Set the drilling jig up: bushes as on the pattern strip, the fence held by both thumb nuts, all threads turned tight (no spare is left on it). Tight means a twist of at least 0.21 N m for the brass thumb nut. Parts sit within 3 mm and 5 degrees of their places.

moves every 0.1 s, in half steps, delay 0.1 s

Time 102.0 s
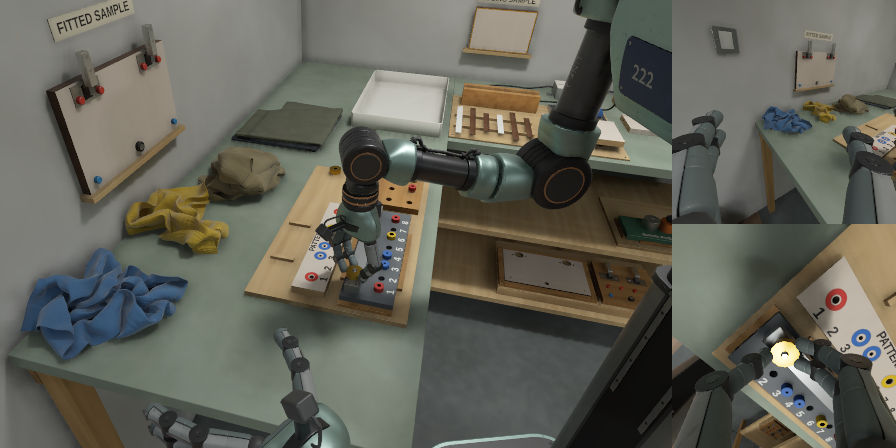C537 R517641403501600500439501579021t500480645i512520646m488517646e595592411 L479601318429507570570506571126t500575645i512426647m488426647e600590287

R498498499499526502500t500529486i500477491m500481492
R498498499500534500500t500528486
R498498499500536500500
R498498499500528500500
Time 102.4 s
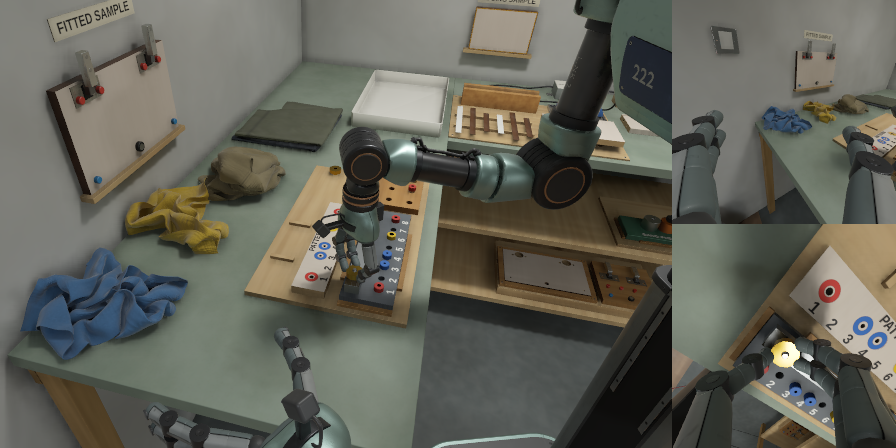C537 R517641403501600500457501590020t500481645i512519646m488517645e595592411 L480601318429507570570506571126t500575645i512426647m488426647e600590287

hold
hold
R498498499499504502500
R498498499499512502500
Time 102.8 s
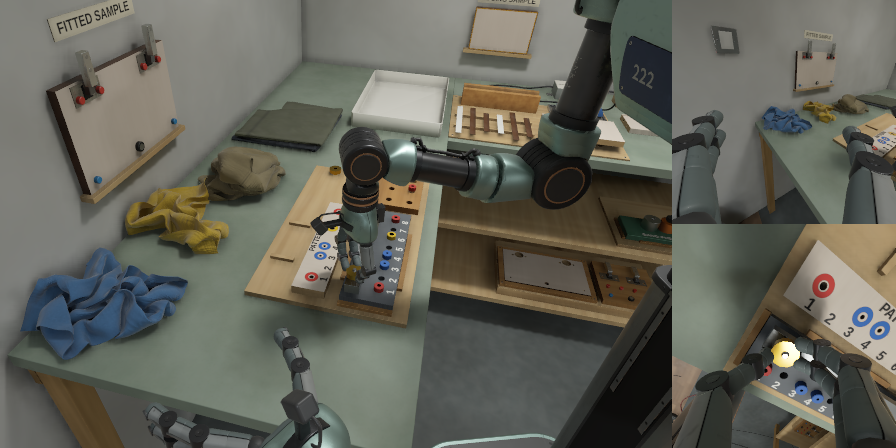C537 R517641403501600500462501593020t500481645i512519646m488517645e595592411 L479601318429507570570506571126t500575645i512426647m488426647e600590287

R498498499500522500500
R498498499500526500500
R498498499500526500500
R498498499499518502500
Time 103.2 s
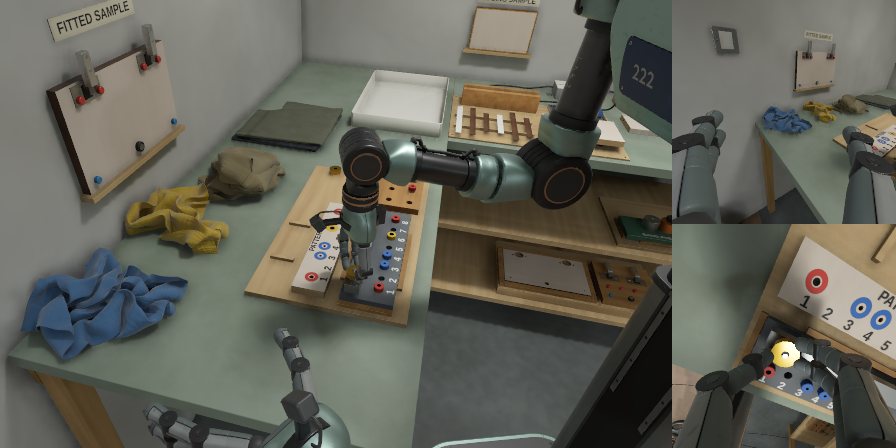C537 R517641403501600500477501597020t500481645i512519646m488517645e595592411 L479601318429507570570506571126t500575645i512426647m488426647e600590287

hold
hold
R497498501500512500500
R497498501500522500500
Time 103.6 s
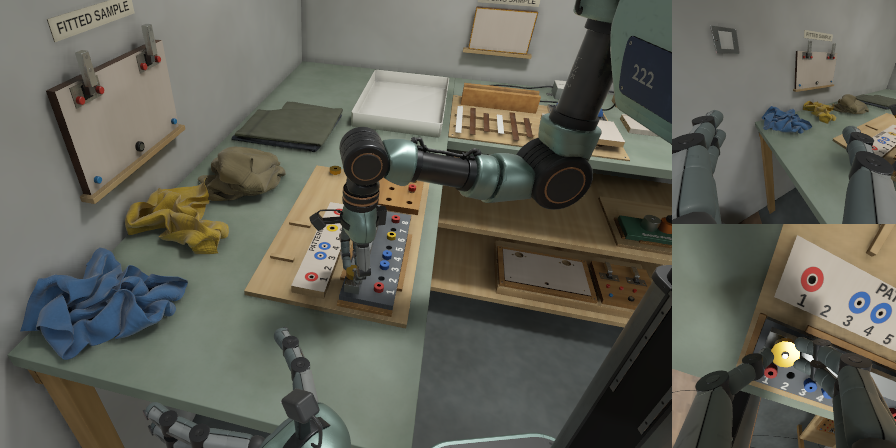C537 R517641403501600499481501598020t500481645i512519646m488517646e595592411 L480601318429507570570506571126t500575645i512426647m488426647e600590287

R497498501500526500500
R497498501500524500500
R499498502501518503500
hold
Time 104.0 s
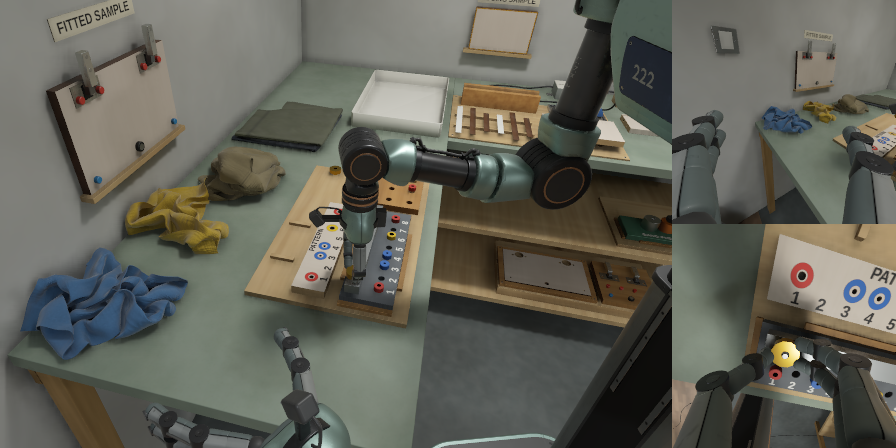C537 R517641403500600500497501600020t500481645i512519646m488517645e596592411 L479601318429507570570506571126t500575645i512426647m488426647e600590287

hold
R497498501500516500500
R499498502500528500500
R499498502500536500500
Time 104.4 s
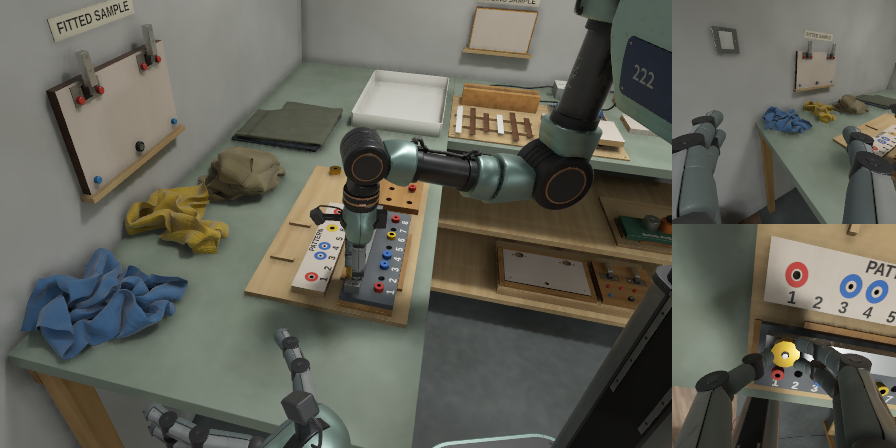C537 R517641403500600500507500600020t500481645i512519646m488517645e596592411 L479601318429507570570506571126t500575645i512426647m488426647e600590287

R499498502500538500500
R499498502500536500500
R499498502500534500500
R499498502499524502500
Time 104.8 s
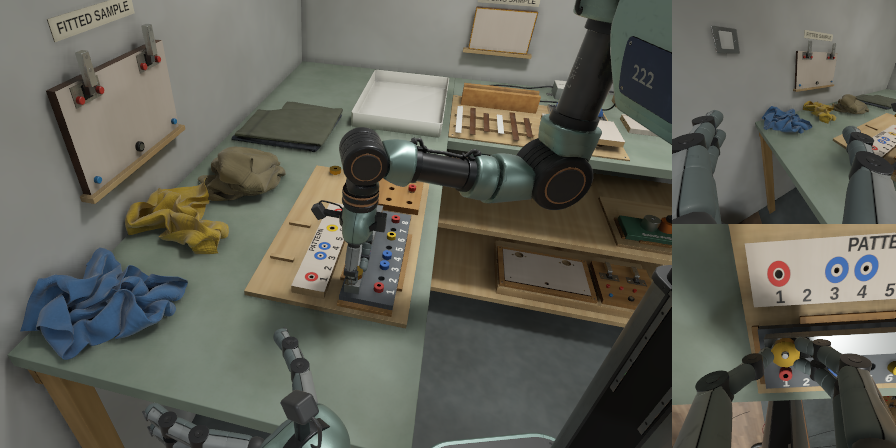C537 R517641403500600500530500595020t500481645i512519646m488517646e595592411 L479601318429507570570506571126t500575645i512426647m488426647e600590287

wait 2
R499498502500502500500
Rt500522490i500482493m500486495
R499500502t500508497i500494498m500495498
Rt500499500i500501500m500501500
Rt500498500i500502500m500502500
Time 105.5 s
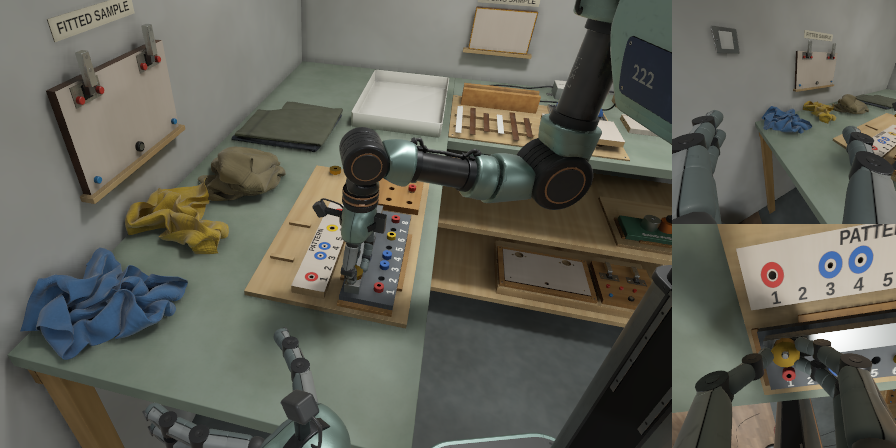C537 R517641403500600499534501594023t500480645i512520646m488519646e596592411 L480601318429507570570506571126t500575645i512426647m488426647e600590287

R501498503t500497500i500503500m500503500
R501488503500500500500t500496500i500504500m500503500
R501478505500494500500t500489500i500510500m500512500
R502472513500470500500t500490500i500508500m500511500
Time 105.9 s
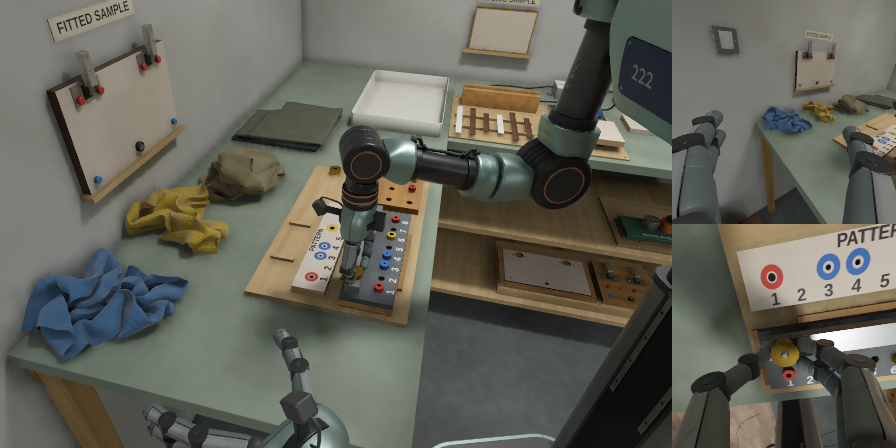C537 R517639404500600499533501594033t500474645i512525646m488523646e595592411 L479601318429507570570506571126t500575645i512426647m488426647e600590287

R501474526500444500500t500493500m500508500
R499482550500422500500
R497492572500408500500
R495498592500402500500
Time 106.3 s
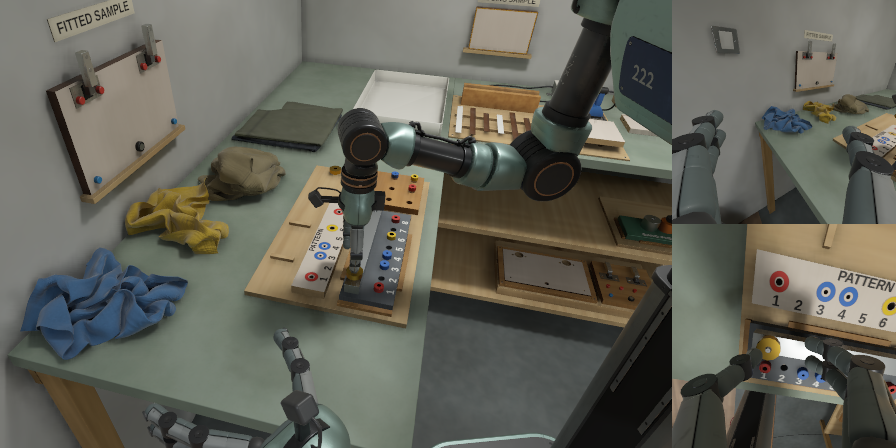C537 R516635413500600500482500598047t500467645i512531646m488531646e594592423 L479601318429507570570505571126t500575645i512426647m488426647e600590287

R494500601500402500500
R496500611500398500500
R495498608498400499500
R496498606500402500500
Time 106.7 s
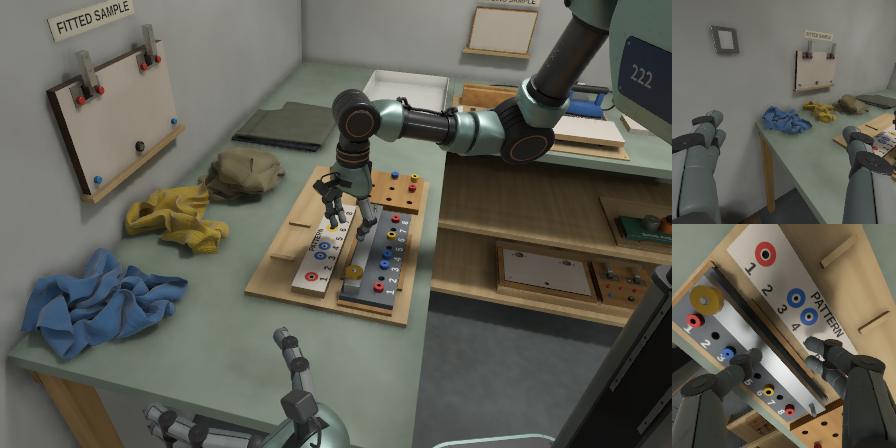C537 R514636435501600500422501563047t500467645i512531646m488531646e592585448 L479601318429507570570506571126t500575645i512426647m488426647e600590287

R496498606500402500500
R496498606500402500500
R494498610500398500500
R494498605499400502500
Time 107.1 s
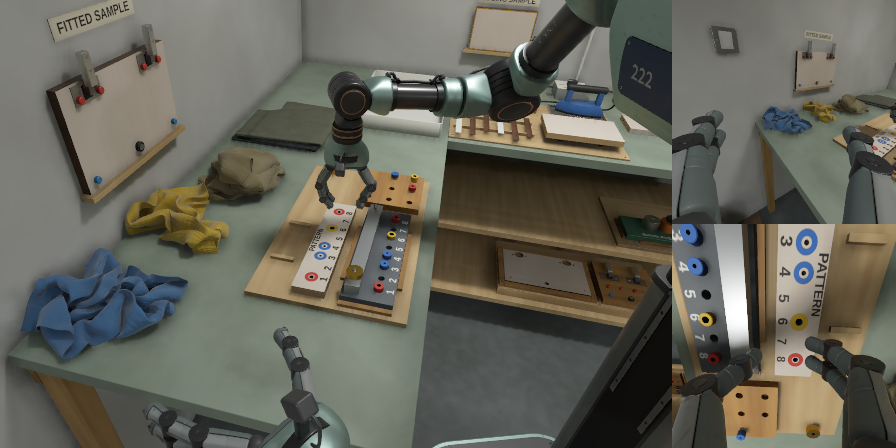C537 R512636458501600500400501496047t500467645i512531646m488531646e591574467 L479601318429507570570506571126t500575645i512426647m488426647e600590287

R495498604499402502500
R496498602500404500500
R495496599500406500500
R495496596502408501500
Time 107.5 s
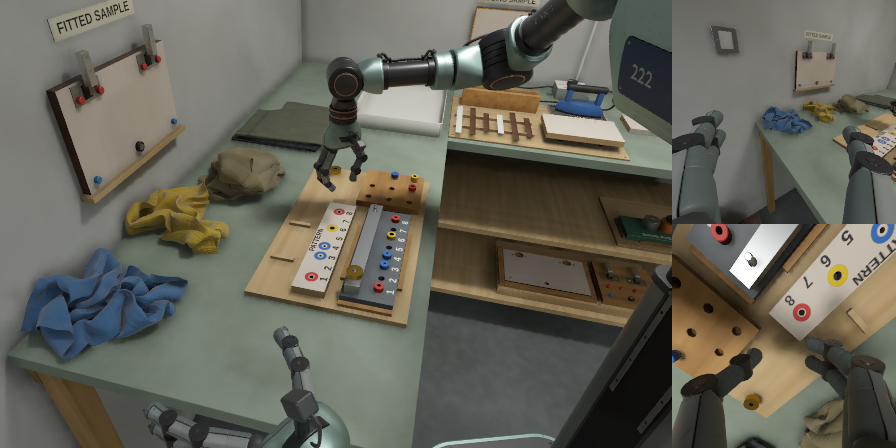C537 R511636479501600499425501434047t500467645i512531646m488531646e589564476 L479601318429507570570506571126t500575645i512426647m488426647e600590287

R494496594501410503500
R496498590500414500500
R497498589500416500500
R497500584502414501500
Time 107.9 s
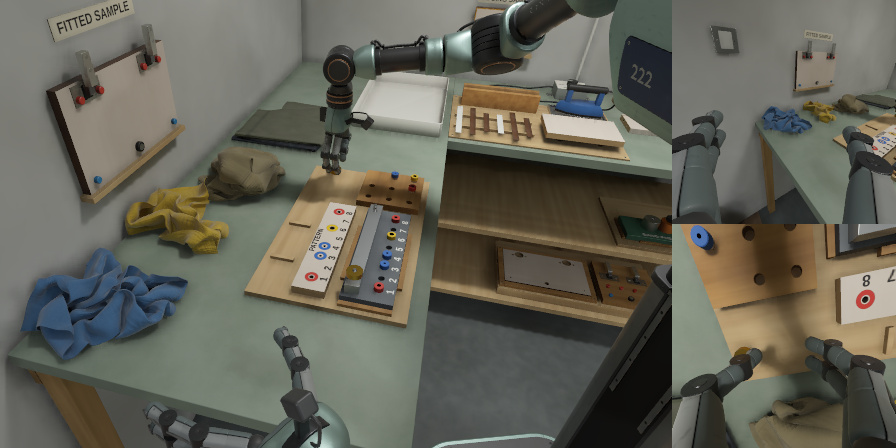C537 R509636499501600499477500403047t500467645i512531646m488531646e584560479 L479601318429507570570506571126t500575645i512426647m488426647e600590287

R497504572501414503500
R499510562502414501500
R499526546502416501500
R500542528502418501500
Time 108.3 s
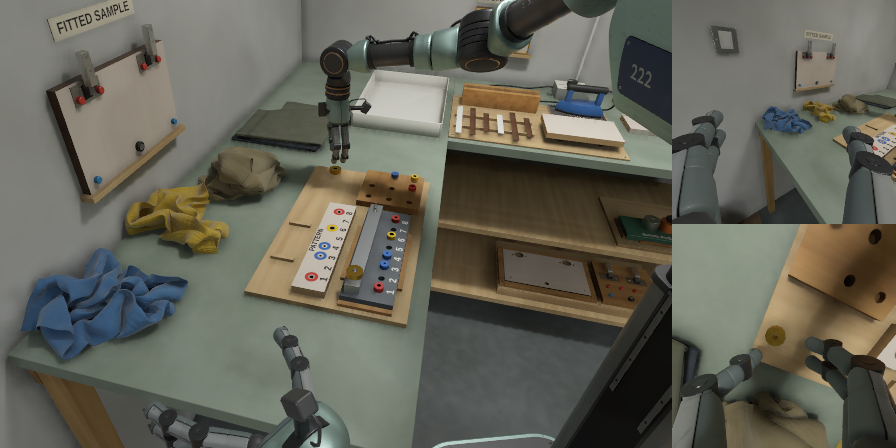C537 R508639513500600499537499407047t500467645i512531646m488531646e576559477 L479601318429507570570506571126t500575645i512426647m488426647e600590287

R501540510500442500500
R502528501500468500500
R501510498
R502502497502498501500
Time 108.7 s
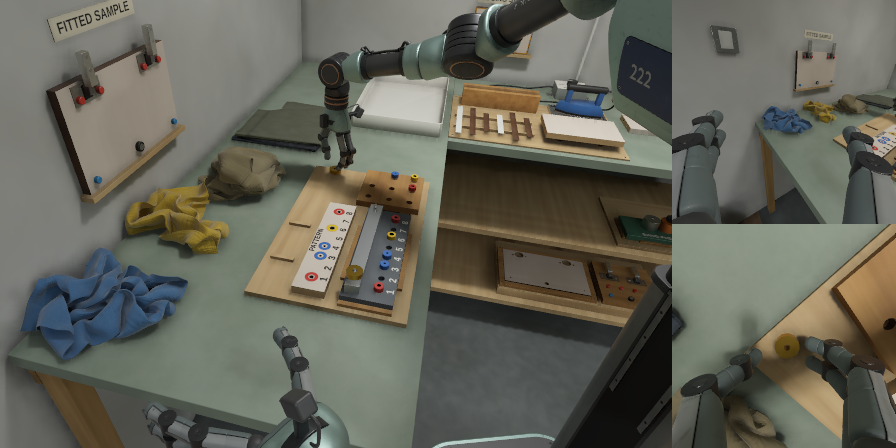C537 R508646514500600499561499421047t500467645i512531646m488531646e571561473 L479601318429507570570506571126t500575645i512426647m488426647e600590287

hold
hold
hold
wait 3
R504494498
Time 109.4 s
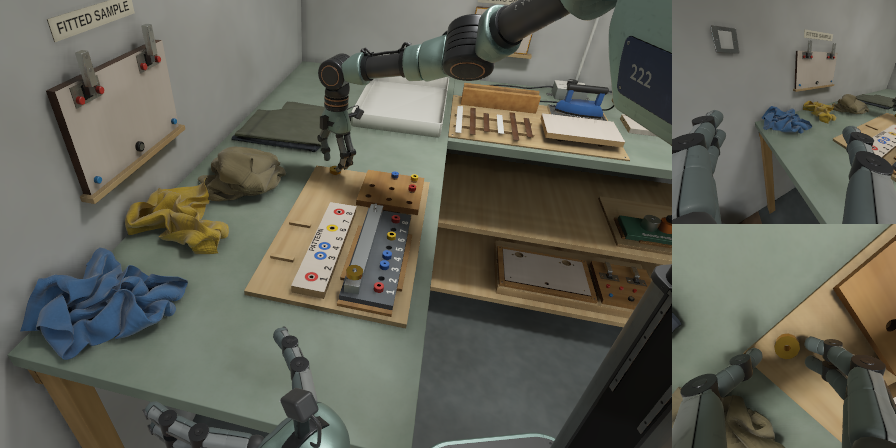C537 R508646514500600500561500421047t500467645i512531646m488531646e571561473 L479601318429507570570506571126t500575645i512426647m488426647e600590287

hold
hold
hold
R502508497t500505500i500496500m500496500
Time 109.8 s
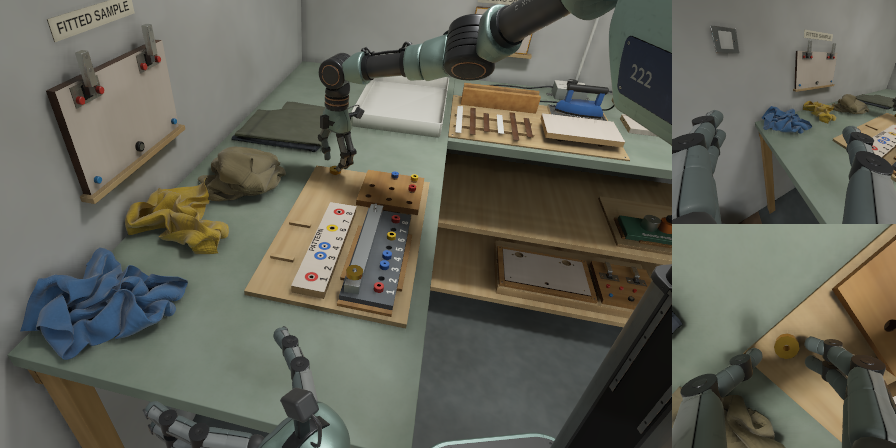C537 R508645514500600500561500421047t500467645i512531646m488531646e572561474 L479601318429507570570506571126t500575645i512426647m488426647e600590287

R502518497
R504520498
R503518499t500505500i500496500m500496500
Rt500505500i500496500m500496500
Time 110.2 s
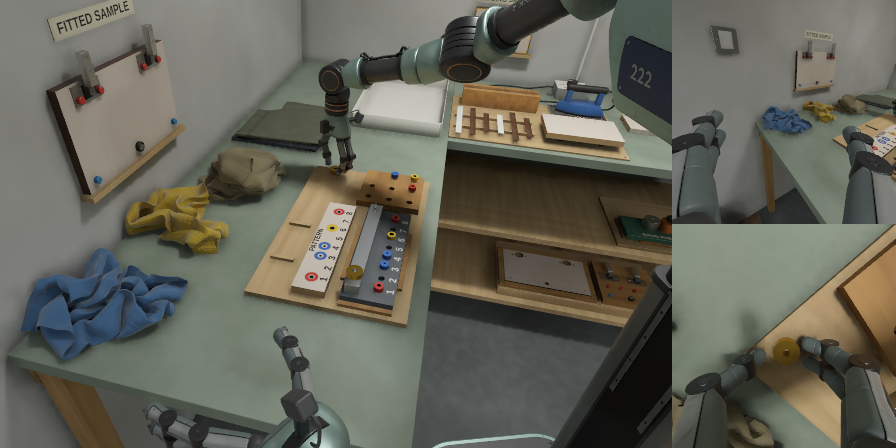C537 R508650514500600499561499421038t500472645i512527646m488527646e569561471 L479601318429507570570506571126t500575645i512426647m488426647e600590287

R502502497t500505500
R504496498503500499500t500505500i500496500m500496500
Rt500505500
Rt500505500i500496500m500496500
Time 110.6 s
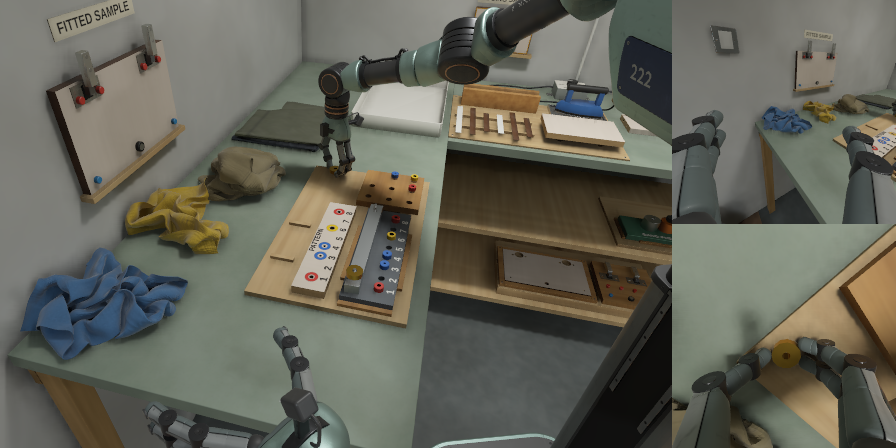C537 R508650514500600500561500421027t500478645i512522646m488523646e569562471 L479601318429507570570506571126t500575645i512426647m488426647e600590287

Rt500505500i500496501m500496501
Rt500499500m500501501
Rt500503499i500499500m500499500
Rt500508497i500496498m500495498
Rt500514495i500493497m500491497
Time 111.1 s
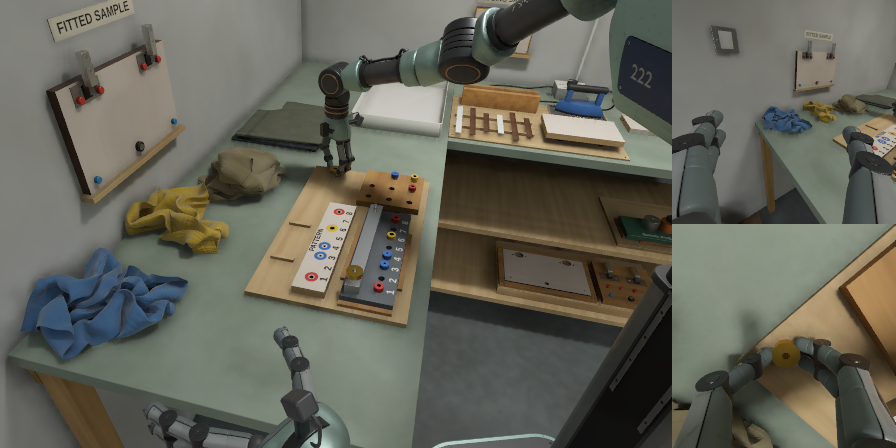C537 R508650514500600500561500421025t500479646i512520647m488522647e569562471 L479601318429507570570506571126t500575645i512426647m488426647e600590287

R503488499500498500500t500512496
R503474495500494500500i500492497
R508448486500484500500t500511496m500491497
R514432471500474500500t500512496i500491497m500490497
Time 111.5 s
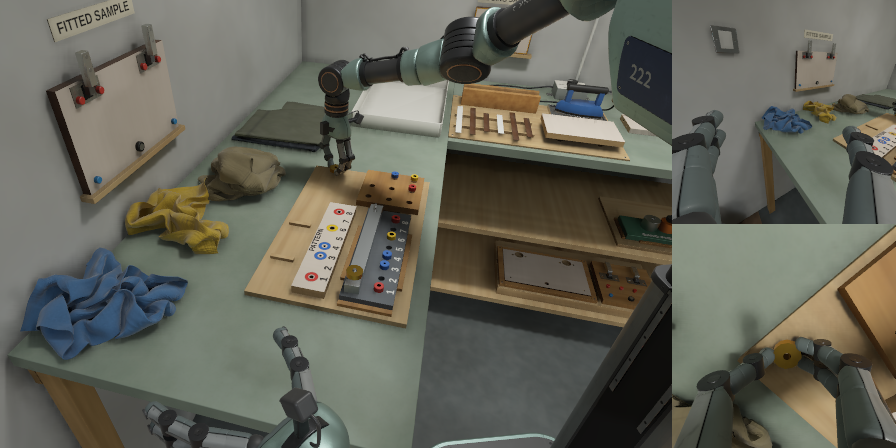C537 R508647513501600500564500423022t500481645i512520646m488522647e573561474 L479601318429507570570506571126t500575645i512426647m488426647e600590287

R520426454499468502500
R527438434499466502500
R531462419500464500500
R536482407498462499500
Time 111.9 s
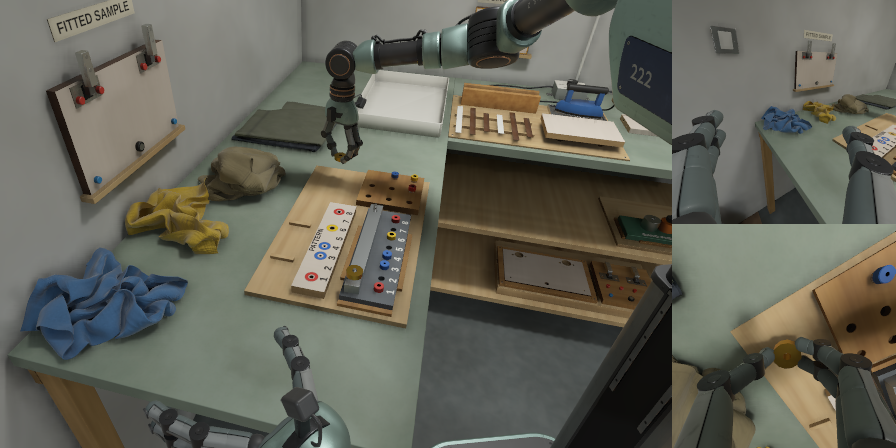C537 R513634503500600501580501439022t500482645i512520646m488522646e589555484 L480601318429507570570506571126t500575645i512426647m488426647e600590287

R537496406498462499500
R538496404498462499500
R537498406498464499500
R536496407497464501500
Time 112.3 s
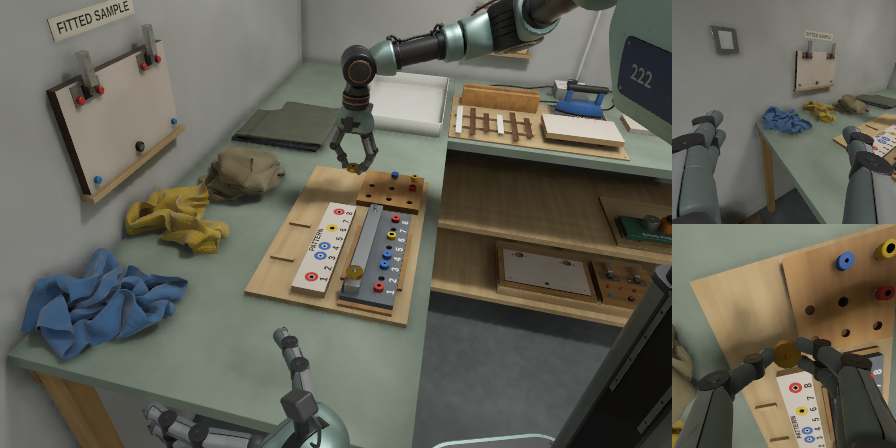C537 R520633483500600501593500463022t500482645i512520646m488522646e597552486 L479601318429507570570506571126t500575645i512426647m488426647e600590287

R536498407497464501500
R536496410500462500500
R532498421500462500500
R526498436500462500500
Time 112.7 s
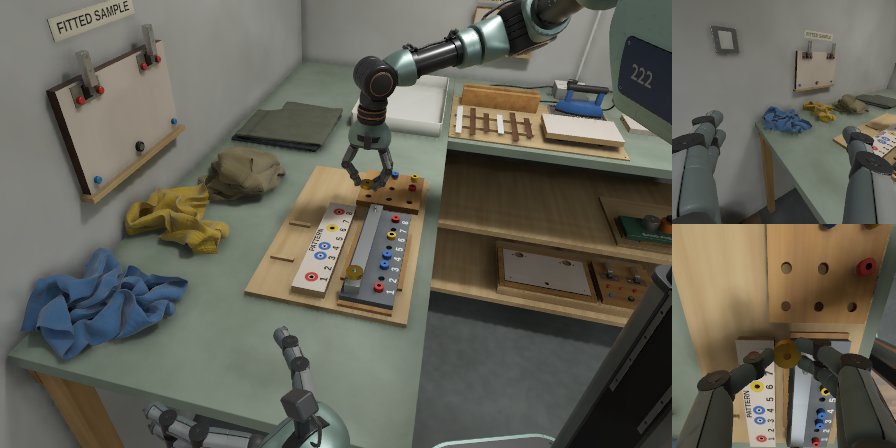C537 R527633465500600501599500489022t500482645i512520646m488522646e602555484 L479601318429507570570506571126t500575645i512426647m488426647e600590287

R516498456500466500500
R511498474498470499500
R507500488498480499500
R503504495
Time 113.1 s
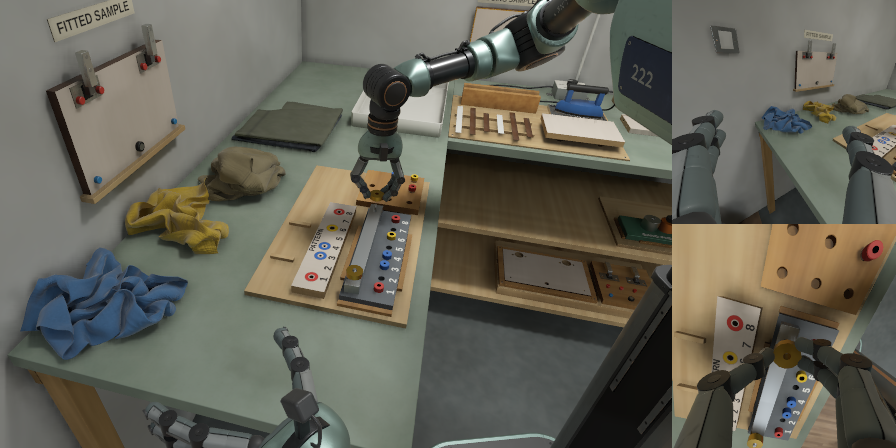C537 R530633457500600500599500513022t500482645i512520646m488522646e604559482 L479601318429507570570506571126t500575645i512426647m488426647e600590287

R503504499500498500500
R503500499
hold
hold
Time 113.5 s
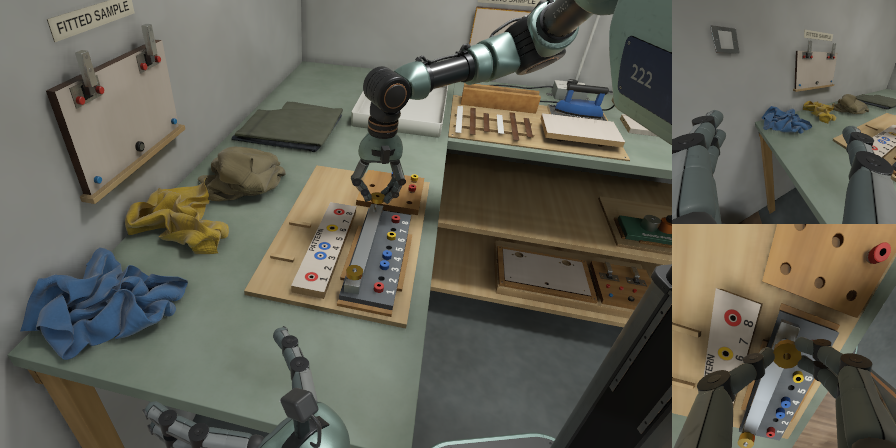C537 R530634457500600500599500515022t500482645i512520646m488522646e604560481 L479601318429507570570506571126t500575645i512426647m488426647e600590287

R500498500
R500502500
R498506499
R498508499
R500508500
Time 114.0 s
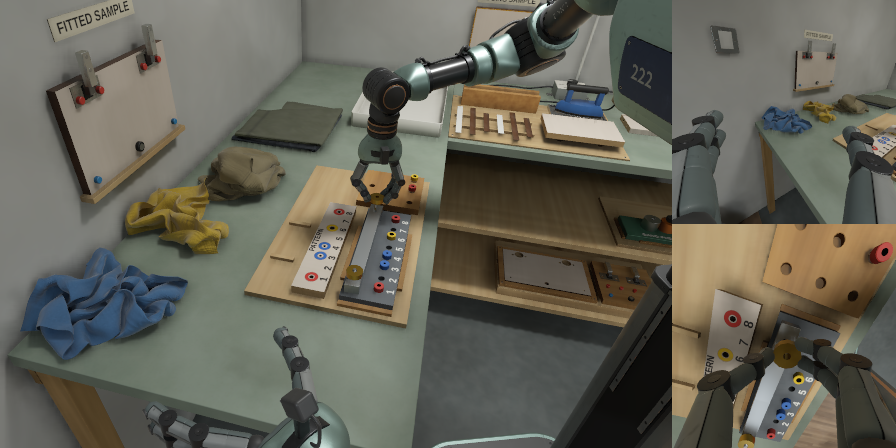C537 R530636457500600500599500515022t500482645i512520646m488522646e604562480 L479601318429507570570506571126t500575645i512426647m488426647e600590287

R503508499
R503508499
R501508498
R501506498
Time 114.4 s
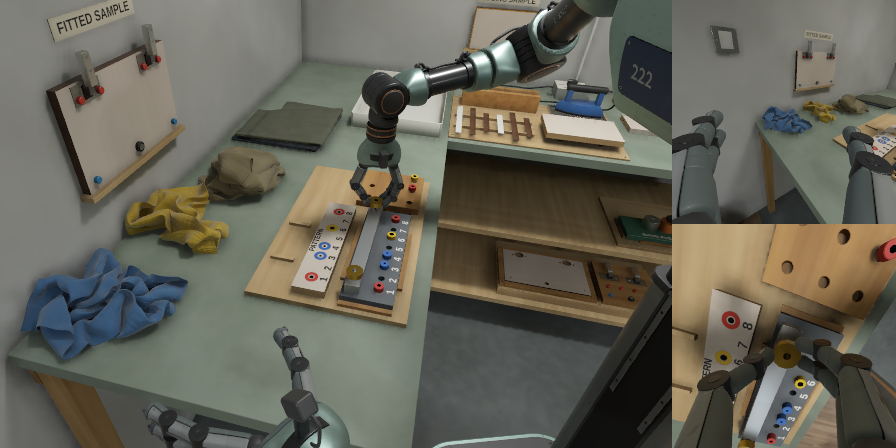C537 R530638457500600500599500515022t500482645i512520646m488522646e605564478 L479601318429507570570506571126t500575645i512426647m488426647e600590287

R503508499
R503508499
R503508499
R503506499
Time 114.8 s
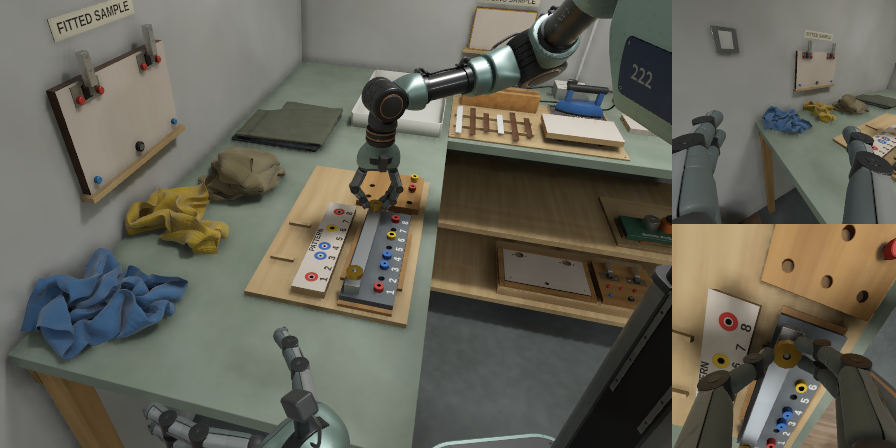C537 R529640457500600500599500515022t500482645i512520646m488522646e605565476 L479601318429507570570506571126t500575645i512426647m488426647e600590287

R503496499
hold
hold
hold
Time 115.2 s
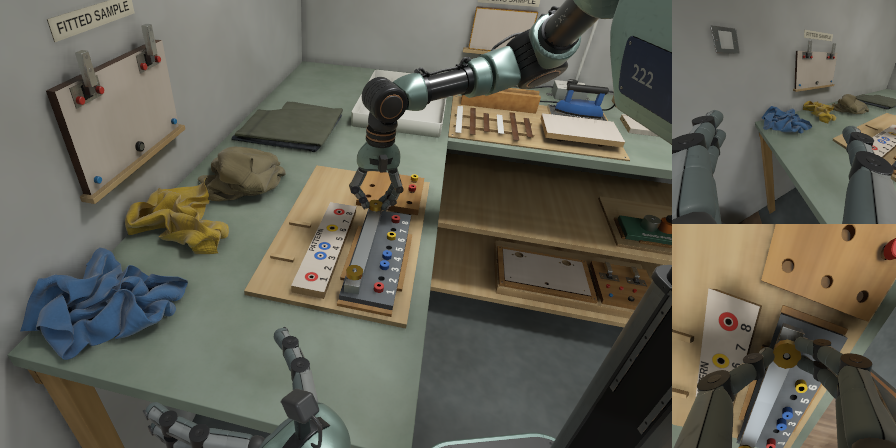C537 R530640457500600500599500515022t500481645i512520646m488521646e605565477 L479601318429507570570506571126t500575645i512426647m488426647e600590287

hold
hold
R503498499502544501500m500492498
R503498502500588500500t500511496i500492498
R503498502500606500500t500510496i500493498m500493498
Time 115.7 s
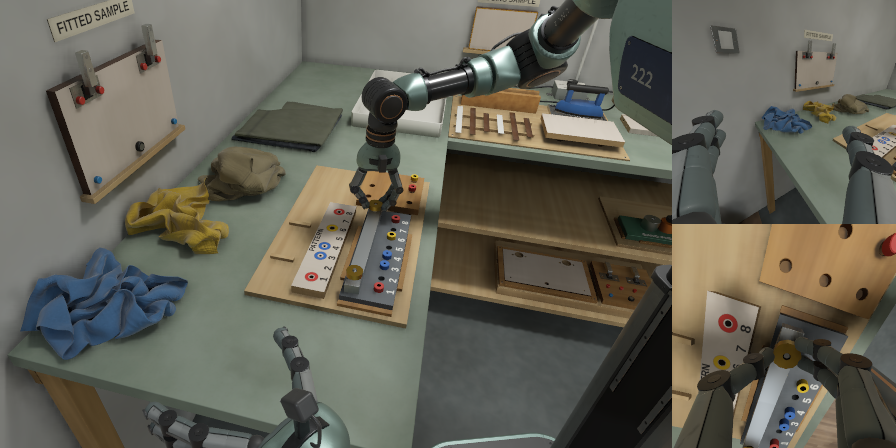C537 R530640457500600500600500494022t500481645i512520646m488522646e605565477 L479601318429507570570506571126t500575645i512426647m488426647e600590287

R504498500500608500500
R504498500500612500500t500509497
R504498500500610500500i500494498
R504498500500610500500m500494498
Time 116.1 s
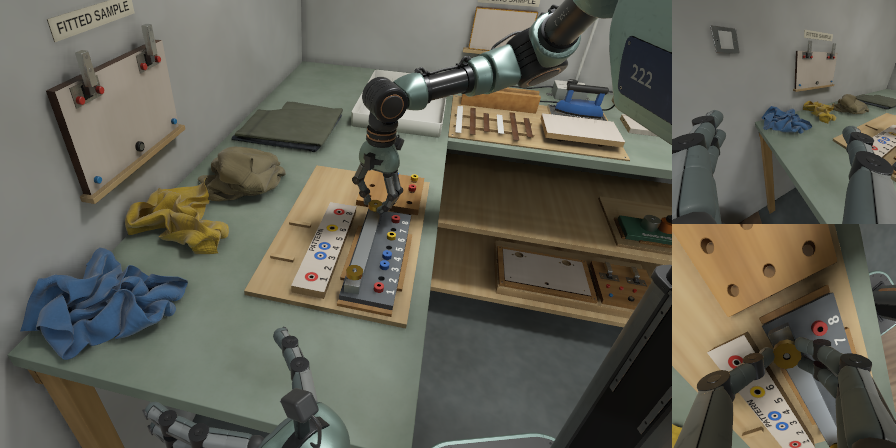C537 R530640458500600500567500426022t500481645i512520646m488522646e605564477 L479601318429507570570506571126t500575645i512426647m488426647e600590287

R505498499500610500500
R505498499500610500500
R505498499500608500500
R504498498500610500500
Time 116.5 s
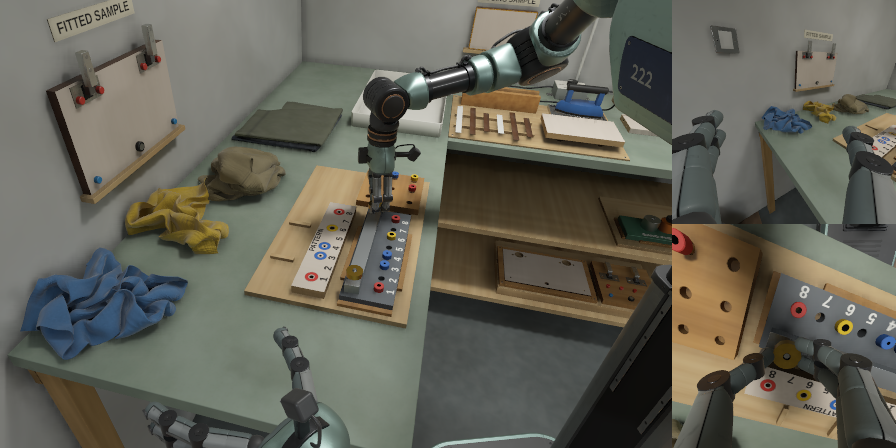C537 R531640458500600500495500400023t500481645i512520646m488522646e606564478 L479601318429507570570506571126t500575645i512426647m488426647e600590287

R504498498500610500500
R504498498500612500500
R503498495500612500500
R502498497500610500500t500508497
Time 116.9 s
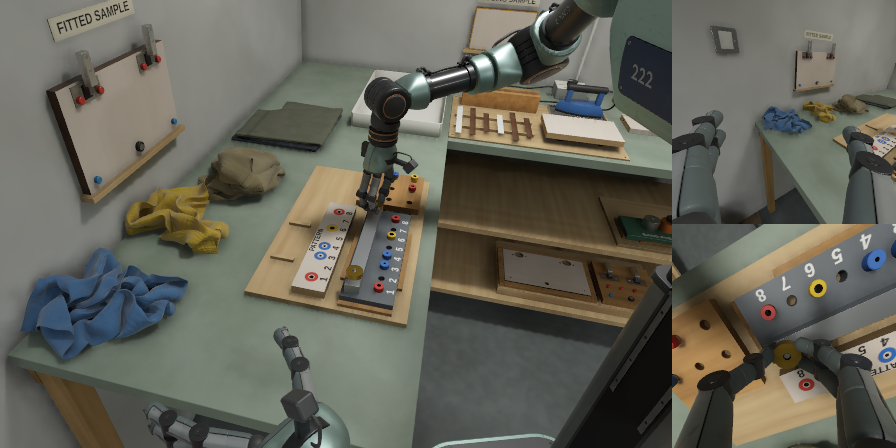C537 R531640457500600499426500433023t500481645i512520646m488522646e606564478 L479601318429507570570506571126t500575645i512426647m488426647e600590287

R502498497500610500500
R502498497500610500500m500494499
R502498497500610500500
R500498496500612500500
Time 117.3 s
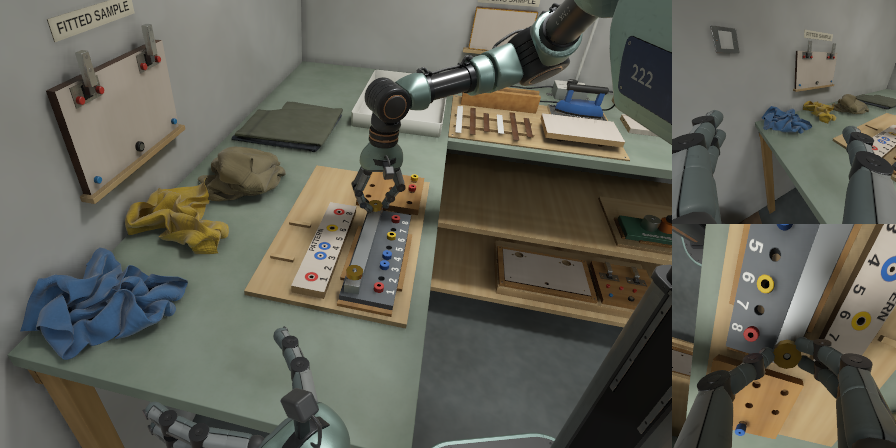C537 R531640457500600499400500505023t500481645i512520646m488522646e606564478 L479601318429507570570506571126t500575645i512426647m488426647e600590287

R499498497500610500500
R499498497500610500500
R499498497500612500500
R499498497500608500500
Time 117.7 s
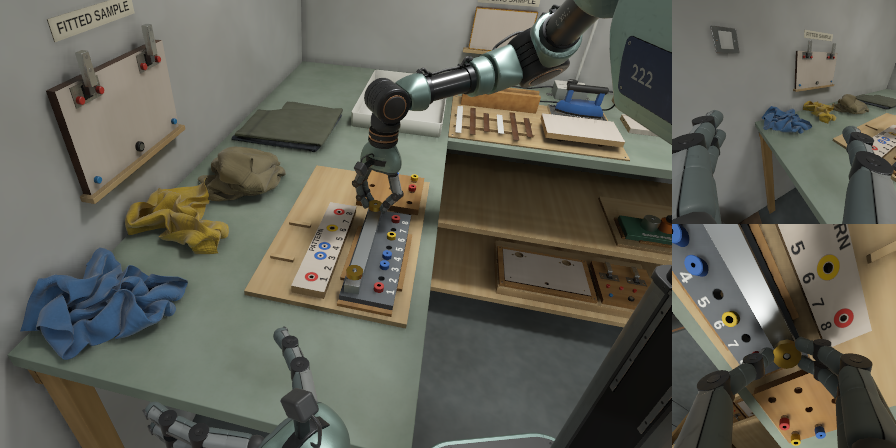C537 R531640456500600499434500575023t500481645i512520646m488522647e606565477 L479601318429507570570506571126t500575645i512426647m488426647e600590287

R500498500500608500500
R500498500500610500500
R500498500500608500500
R500500500500612500500
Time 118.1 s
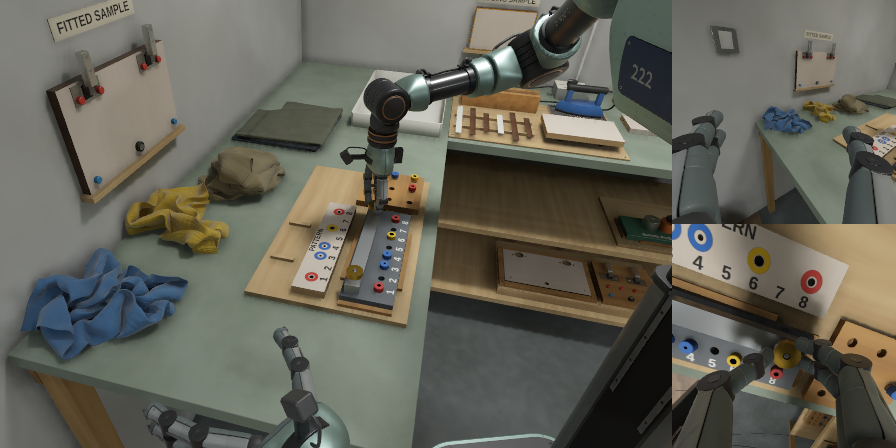C537 R530640456500600500505500600023t500481645i512520646m488522647e606565477 L479601318429507570570506571126t500575645i512426647m488426647e600590287

R500500500500612500500
R502498501500612500500
R502498501500602500500
R502498501500568500500
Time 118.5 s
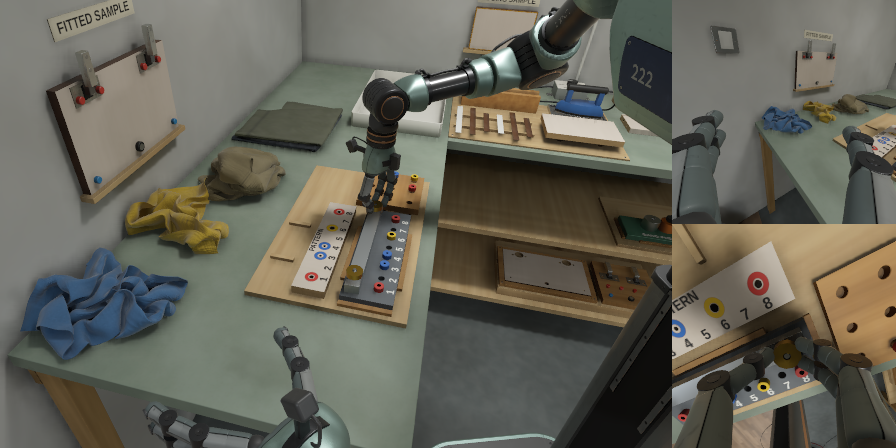C537 R530640456500600500574500567023t500481645i512520646m488522647e605565476 L479601318429507570570506571126t500575645i512426647m488426647e600590287

hold
hold
hold
hold
hold
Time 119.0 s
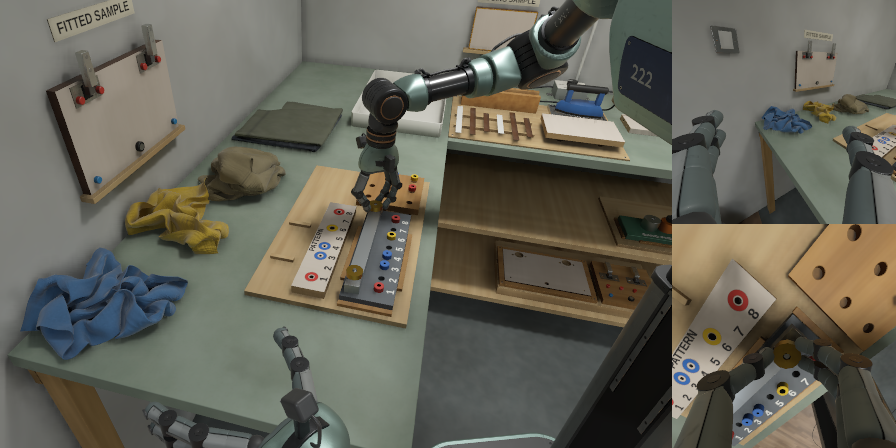C537 R530640457500600500586500551023t500481645i512520646m488522647e605565476 L479601318429507570570506571126t500575645i512426647m488426647e600590287

R503500499
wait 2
R503500499500496500500t500506498i500495499m500495499
R503498499500484500500t500502500i500498500m500498500
R504496498500446500500t500499500i500501500m500501500
R505496499500408500500t500498500i500502500m500503500
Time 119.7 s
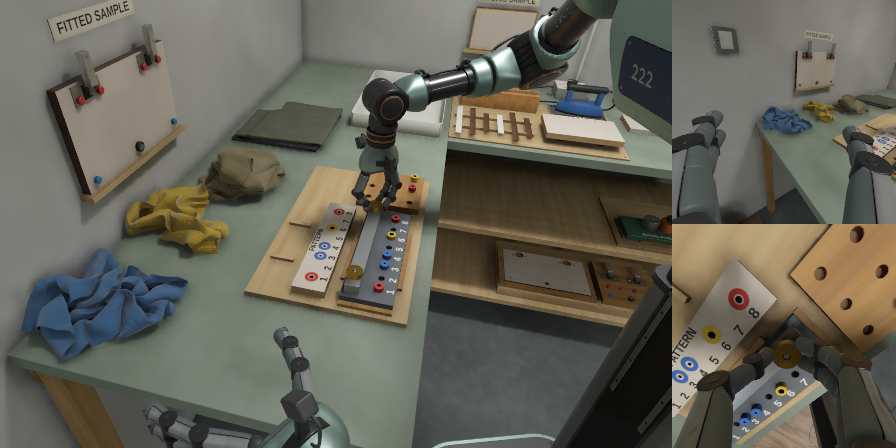C537 R530640457500600500581500558024t500480646i512520646m488522647e605565476 L479601318429507570570506571126t500575645i512426647m488426647e600590287

R505496499500388500500t500497500i500503500m500504500
R505496499500384500500i500504500
R503496499502382501500t500498499i500503500m500501500
R503498499500382500500t500497500i500501500
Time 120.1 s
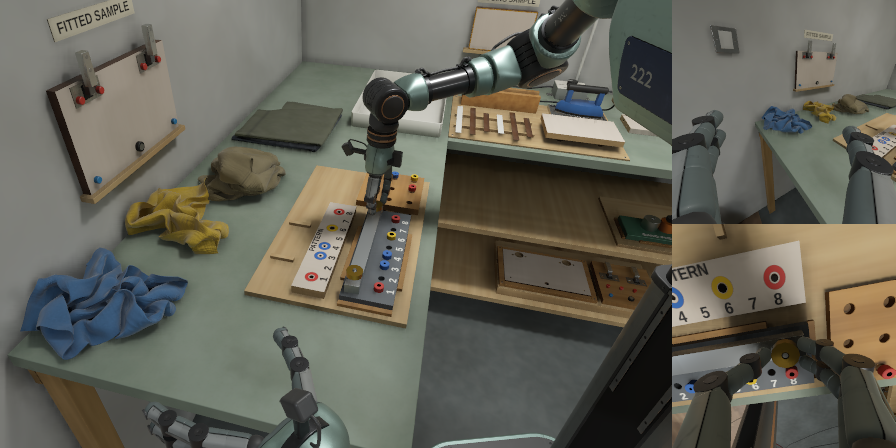C537 R530639457500600500516500599031t500477646i512524646m488526647e606565477 L479601318429507570570506571126t500575645i512426647m488426647e600590287

R503498499500384500500
R503498499500384500500t500498500
R503498499499384502500
R503498499500384500500
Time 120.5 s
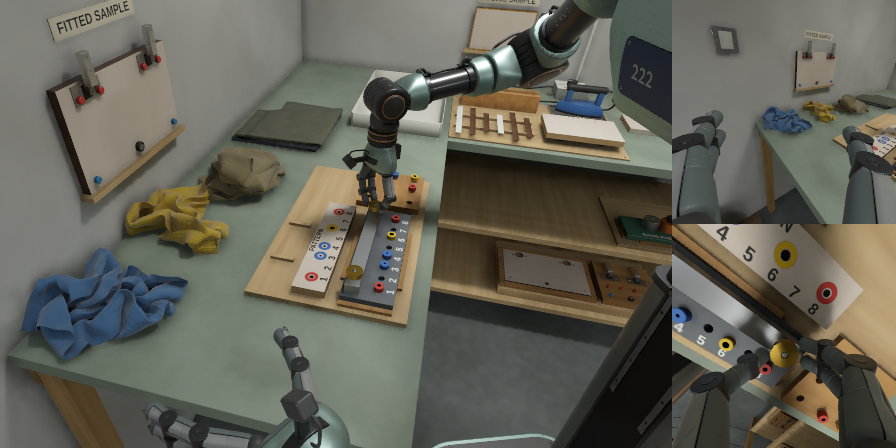C537 R530640457500600500438500579034t500474646i512524646m488526647e606564477 L479601318429507570570506571126t500575645i512426647m488426647e600590287

R504496500500382500500i500501500
R503496499500384500500
R502498501500382500500
R502498501500384500500
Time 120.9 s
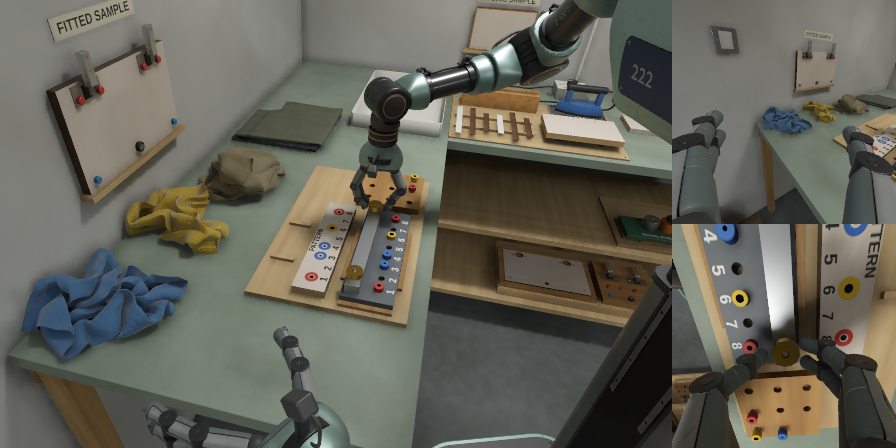C537 R531639457500600500400500507034t500474645i512525646m488526647e606564478 L479601318429507570570506571126t500575645i512426647m488426647e600590287

R502498501500384500500
R502498501500384500500
R500498500500382500500
R501496498500384500500
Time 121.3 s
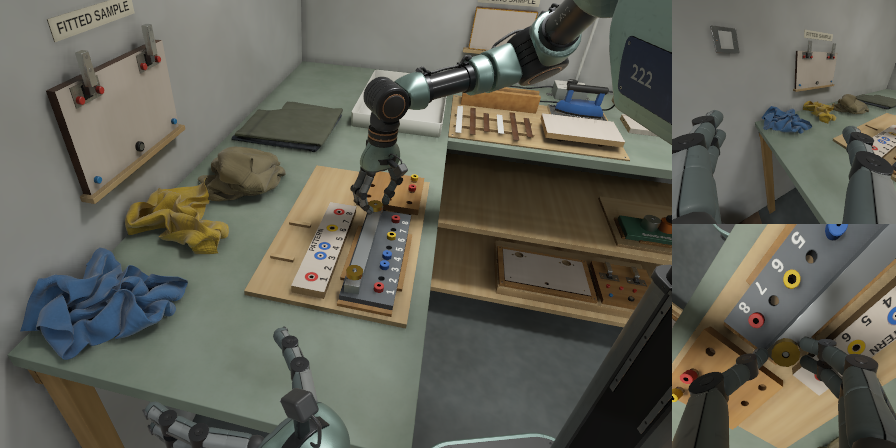C537 R531639457500600500427500431034t500474645i512525646m488526647e605564478 L479601318429507570570506571126t500575645i512426647m488426647e600590287

R501496498500382500500
R503498499500384500500
R500498500500382500500
R501498498500384500500
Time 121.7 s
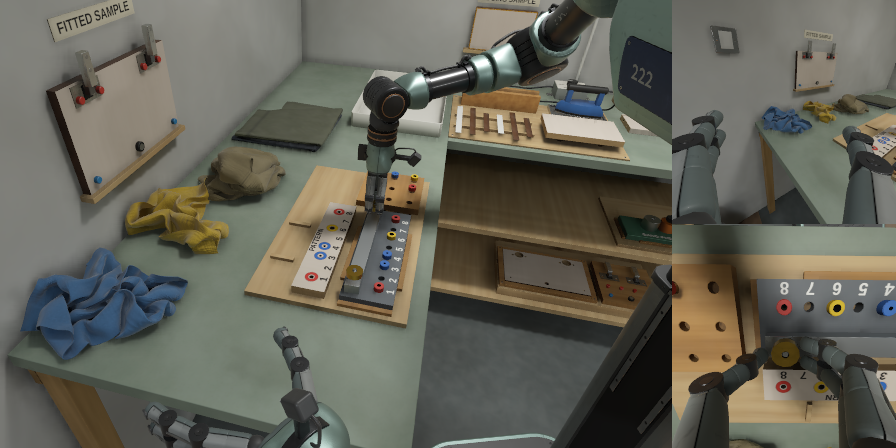C537 R530639457500600500502500400034t500474645i512525646m488526647e605564478 L479601318429507570570506571126t500575645i512426647m488426647e600590287

R501498498500382500500
R501500498500382500500
R501500498500386500500
R502500497500386500500
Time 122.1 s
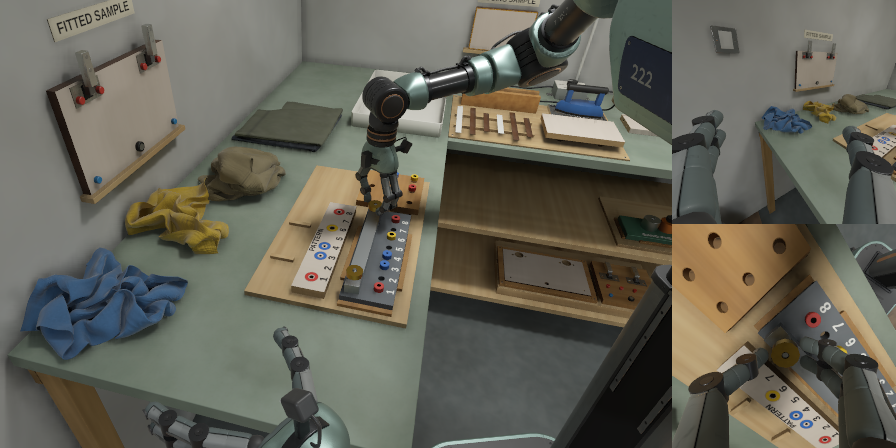C537 R530640457500600500576500435034t500474645i512525646m488526647e605565477 L479601318429507570570506571126t500575645i512426647m488426647e600590287

R504500498500384500500
R504498498500390500500
R503498499499430502500
R501498498499472502500
